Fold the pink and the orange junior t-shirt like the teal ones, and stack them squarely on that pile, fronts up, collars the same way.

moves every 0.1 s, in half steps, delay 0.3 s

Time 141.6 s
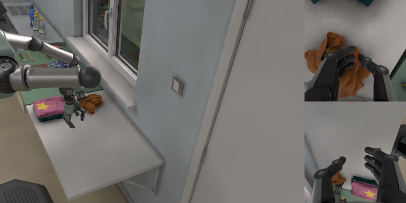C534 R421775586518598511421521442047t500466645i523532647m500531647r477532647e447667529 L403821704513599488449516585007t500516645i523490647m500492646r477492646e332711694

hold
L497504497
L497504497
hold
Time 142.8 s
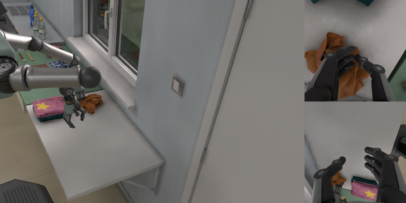C534 R421775586518598511421521442047t500466645i523532647m500531647r477532647e447667529 L403821704513598488449517585000t500507644i523491646m500491645r477492646e332711694

L500480496502500505500
L500472494504502506500
L502468494504502506500
L502466494502500505500
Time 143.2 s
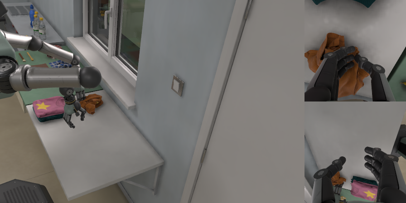C534 R421775587518598511421521442047t500466645i523532647m500531647r477532647e447667529 L403820704512599489449516585000t500506644i523491646m500490646r477491646e332711694

L502466494502500505500
L500472496502500505500
L500476496502500505500
L500482496
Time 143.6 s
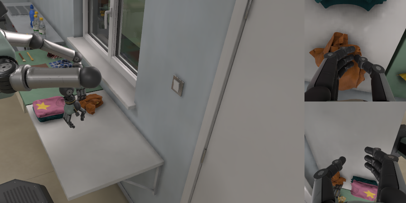C534 R421775586518598511421521442047t500466645i523532647m500531647r477532647e447667529 L403813703508599491449511585000t500506644i523491646m500490646r477491647e334707695

L500486496
hold
hold
hold
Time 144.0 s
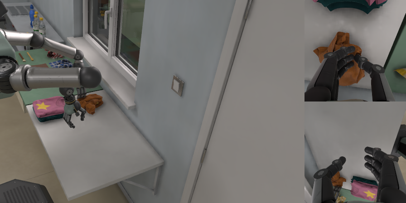C534 R421775586518598511421521442047t500466645i523532647m500531647r477532647e447667529 L404809702505600493449509585000t500506644i523491646m500490646r477491647e335705695

hold
hold
L499490497500502500500
R497498497500502500500 L501482496503504499500
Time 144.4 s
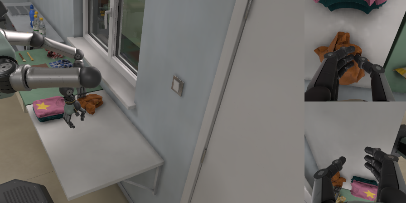C534 R421775586518598511421521442047t500466645i523532647m500531647r477532647e447667529 L404808702505600493449509585000t500506644i523491646m500490646r477491647e335704695

R498498495 L506472496503504497500
R498500493500502500500 L507464494503506497500
R499500491502504501500 L507456492504508495500
R498500489502504501500 L510450489505510493500
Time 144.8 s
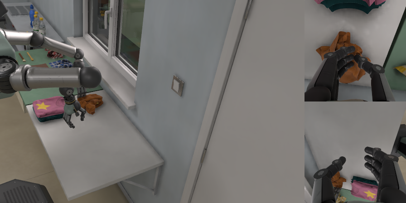C534 R421775586518598511421521443047t500466645i523532647m500531647r477532647e447667529 L404807702505600493450508586000t500506644i523491646m500490646r477491647e334704696

R498498489500504500500 L512446485507512494500
R500498489500504500500 L510448484507512494500
R500498489502504501500 L511448483507512494500
R500500489502504501500 L511448483507512494500
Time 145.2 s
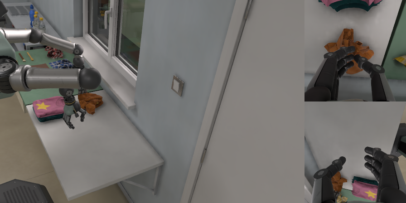C534 R421775584518598511419521445047t500466645i523532647m500531647r477532647e447668527 L407797700509600496457507590000t500506644i523491646m500490646r477491647e332699698

R500500487500504500500 L511448481507512494500
R500500487500504500500 L509450482507514494500
R500498489500504500500 L509450480507514494500
R500498489500504500500 L509448480508514495500
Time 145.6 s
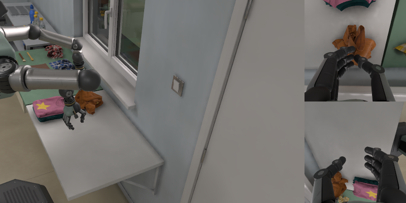C534 R421775582518598511417521448047t500466645i523532647m500531647r477532647e447668524 L410786697513599500465504594000t500506644i523491646m500490646r477491647e330694701

R502498488e499496487 L509450480508514495500
R503498486502502501500e498496482 L510448478507514494500e505468504
R501498485502504501500 L509450476507516492500e506462502
R500498487 L512448474509516493500e506454500
